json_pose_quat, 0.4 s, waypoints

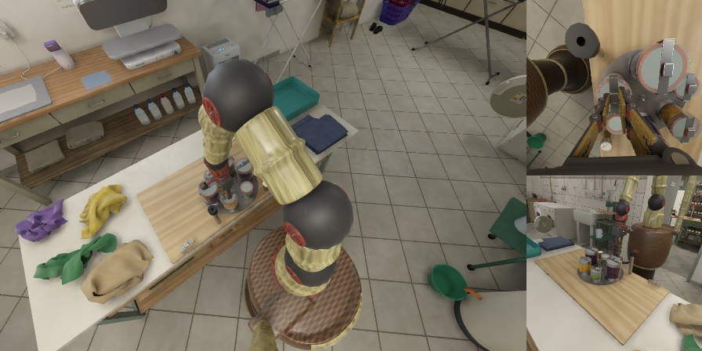R 470 30 144, 0 0 -100, 100 3 0, 17. Camera 33 151 1003, 42 -31 -85, -59 -80 0
{"arm": {"position": [0.470, 0.030, 0.144], "rotation": [0.001, 0.695, 0.719, 0.000], "gripper": 0.017}}

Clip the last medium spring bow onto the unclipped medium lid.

{"arm": {"position": [0.469, 0.029, 0.140], "rotation": [0.000, 0.695, 0.719, 0.000], "gripper": 0.008}}
